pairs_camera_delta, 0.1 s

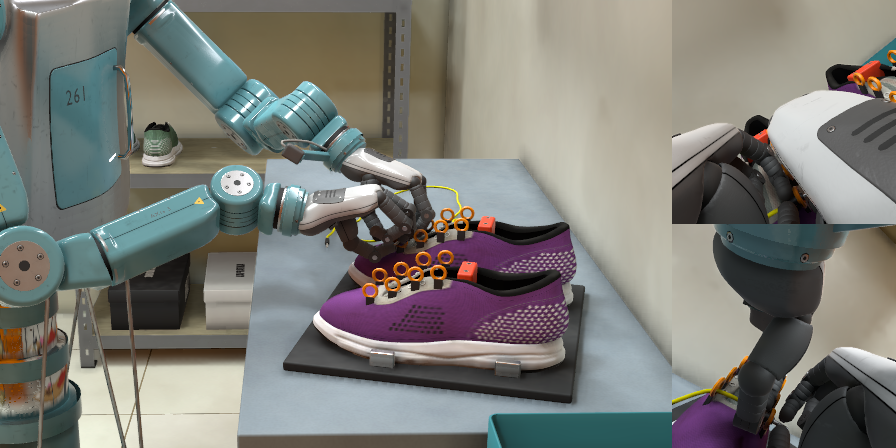R 85 32 1439, 69 66 29, 71 -57 -41, 0, tips 18 36 107, 18 58 108, 7 43 74. L 92 26 1462, 20 98 3, -94 18 28, 0, tips 17 -36 107, 21 -52 107, 7 -45 62. Base. Camera 555, 1 -95 -31

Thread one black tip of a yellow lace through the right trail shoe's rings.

R: position x=-1 y=+0 z=-1 grip=+1 thumb thumb_x=+0 thumb_y=+0 thumb_z=+0 index index_x=+1 index_y=-5 index_z=+0 middle middle_x=+0 middle_y=+0 middle_z=+0 | L: position x=-1 y=+0 z=-1 rotation rx=+0.0 ry=+0.1 rz=+0.0 thumb thumb_x=+0 thumb_y=-4 thumb_z=-2 index index_x=-1 index_y=+6 index_z=-4 middle middle_x=+0 middle_y=+0 middle_z=+0 | base forward=+0 left=+0 turn_left=+0.0
